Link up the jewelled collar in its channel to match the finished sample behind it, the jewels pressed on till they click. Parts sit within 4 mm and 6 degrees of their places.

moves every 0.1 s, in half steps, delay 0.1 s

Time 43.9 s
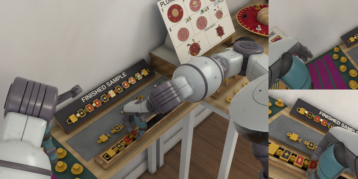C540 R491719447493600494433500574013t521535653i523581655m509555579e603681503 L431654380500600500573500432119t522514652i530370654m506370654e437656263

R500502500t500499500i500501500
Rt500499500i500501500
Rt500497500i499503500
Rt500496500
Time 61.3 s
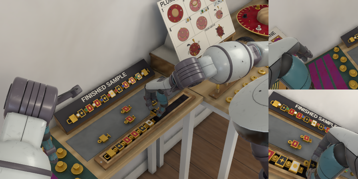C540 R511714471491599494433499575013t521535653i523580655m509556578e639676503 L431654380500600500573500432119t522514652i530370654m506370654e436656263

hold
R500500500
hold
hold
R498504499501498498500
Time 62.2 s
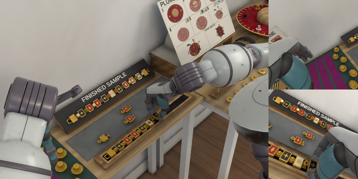C540 R512717468493600494433499575013t521535653i523580655m509556578e638677503 L431654380500600500573500432119t522514652i530370654m506370654e437656263

R500514500t500499500i500501500
hold
Rt500499500
Rt500499500i500501500
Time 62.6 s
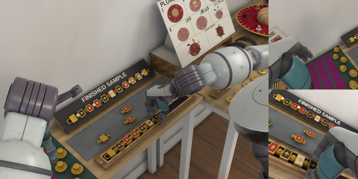C540 R512720468493600494433499574014t521534654i523582655m509556578e638678503 L431654380500600500573500432119t522514652i530370654m506370654e437656263

Rt500497500i499503500
Rt500495500i499506500m500499504
Rt500496500i499504500m500498508
Rm500498509
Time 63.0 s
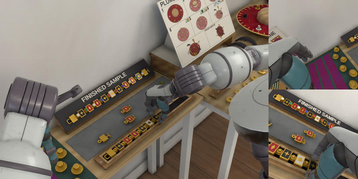C540 R512720468493600494433499574017t521532654i523584655m509556579e638678503 L431654380500600500573500432119t522514652i530370654m506370654e436656263

Rt501500500m500499509
R500496500m500500506
R502486501m500500503
R494474500m500501502
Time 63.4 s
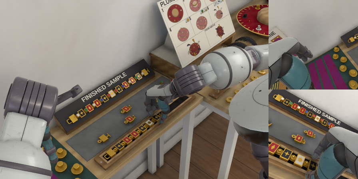C540 R512720468493600494433499574021t521529654i522587655m509553589e638678503 L431654380500600500573500432119t522514652i530370654m506370654e437656263

R483464502
R458468503
R430478506m499500501e429492510
R409494509498498501500
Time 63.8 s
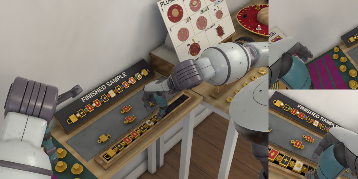C540 R509713468492600494433499574021t521529654i522587655m509554592e633676504 L431654380500600500573500432119t522514652i530370654m506370654e436656263

R402506509m500500501
R417516507
R443520505
R468516504
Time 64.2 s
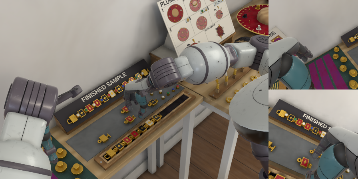C540 R492713470493599493433500574021t521529654i522587655m509554593e616677504 L431654380500600500573500432119t522514652i530370654m506370654e437655263

hold
R498502499
hold
hold
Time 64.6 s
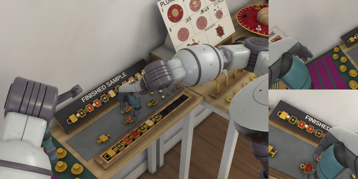C540 R486716470492599494433499574021t521529654i522587655m509554593e613678504 L431654380500600500573500432119t522514652i530370654m506370654e437655263

R498514499
R496528499
R496534499
R498528499t500503500i501497500
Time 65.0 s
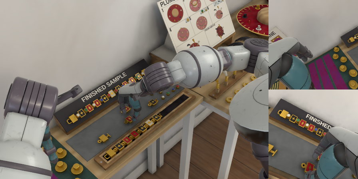C540 R486718470492599494433499574021t521529654i522587655m509554593e613680504 L431654380500600500573500432119t522514652i530370654m506370654e437655263

R500520500t500506500i501493500
R500514500
Rt500505500i501494500
R500506500t500506500i500498500
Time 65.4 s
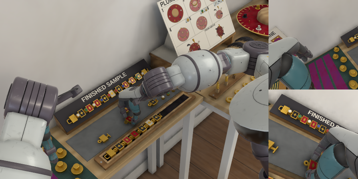C540 R486723470492599494433499574015t522533654i523582655m509554593e613682503 L431654380500600500573500432119t522514652i530370654m506370654e437655263

Rt500504499i500495499m500500499
Rt501507498i501492498m500500497
Rt501510497i502489497m500499496
Rm500500496
Rt501511497i501490497m500500496
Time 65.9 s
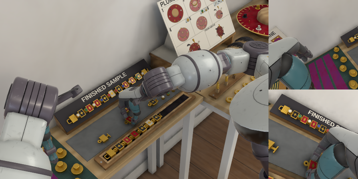C540 R486723470492599493433500574012t521534653i524579655m509554590e613682503 L431654380500600500573500432119t522514652i530370654m506370654e437655263

Rm500500496
Rt501511498m500500496
R499500502
R499490502i501491498m500500496
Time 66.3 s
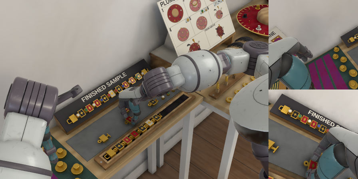C540 R486723470492599493433500574012t521533653i523579655m509554585e613682503 L431654380500600500573500432119t522514652i530370654m506370654e437655263

R499478502
R500462500m500500496
R508456500
R518456501
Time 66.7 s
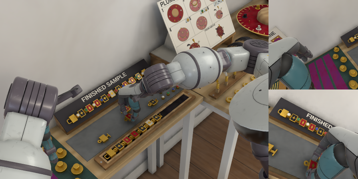C540 R486719470492599494433499574012t521534653i523579655m509554581e612680504 L431654380500600500573500432119t522514652i530370654m506370654e437655263

R538466506m500502498
R562482508
R585496514500502500500e591484499
R598500514
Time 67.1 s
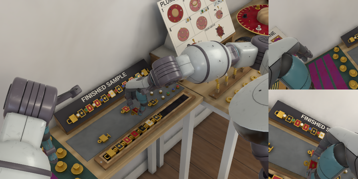C540 R495712471492599494433499574013t521534653i523580655m509556578e619677504 L431654380500600500573500432119t522514652i530370654m506370654e437655263

R600504514
R594508513499502498500
R576516512
R549518509
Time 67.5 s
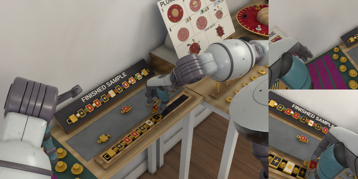C540 R513713474491599494434499575013t521534653i523580655m509556578e641674503 L431654380500600500573500432119t522514652i530370654m506370654e437656263

R528518505500502500500
hold
hold
hold
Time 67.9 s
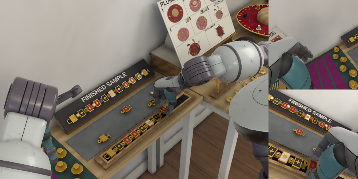C540 R520716475491599494435499576013t521534653i523580655m509556578e650675501 L431654380500600500573500432119t522514652i530370654m506370654e437656263

hold
R498504499501498498500
R499508498501496496500
R499514498
R500516500t501508498i501492498
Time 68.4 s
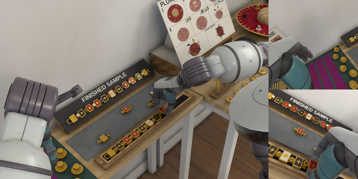C540 R520717475493600494433500575013t521534653i523580655m509556578e649675501 L431654380500600500573500432119t522514652i530370654m506370654e437656263

R499514502t500503499i500497499
R501512502t500499500i500501500
hold
Rt500499500i500501500
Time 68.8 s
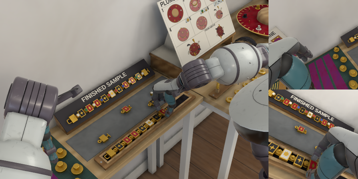C540 R520720475493600494433500575014t521533653i523580655m509556578e649676501 L431654380500600500573500432119t522514652i530370654m506370654e437656263

Rt500499500i500501500
Rt500497500i499503500
Rt500495500i499506500m500499504
Rt500497500m500498509
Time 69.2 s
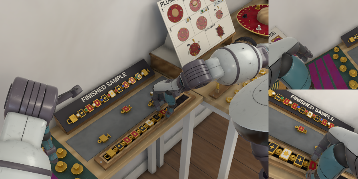C540 R520720476493600494433500575018t521531653i523583655m509556578e649676501 L431654380500600500573500432119t522514652i530370654m506370654e437656263

Rm500498509
Rm500499509
R500496500m500500503
R500486500m500500503
